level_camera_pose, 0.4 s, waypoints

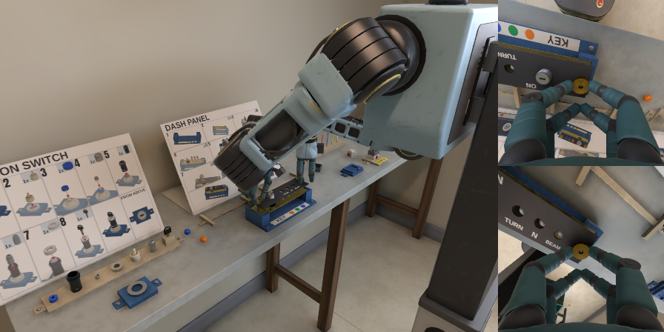R 193 550 1044, 5 100 -2, 22 1 98, 18, tips 19 -17 131, 19 17 131, -19 6 128, -19 -6 128. L 19 549 922, -5 100 4, -57 0 -82, 18, tips 19 17 130, 19 -17 130, -19 -7 127, -19 6 127. Base. Camera 1454, 0 44 90, 100 -1 0
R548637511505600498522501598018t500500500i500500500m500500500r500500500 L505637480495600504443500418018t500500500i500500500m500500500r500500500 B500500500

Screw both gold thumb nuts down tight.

R547638508504600495581500558003t500510496i500484494m500494497r500506498 L507638482499600506403500476003t500493497i500515494m500503499r500497499
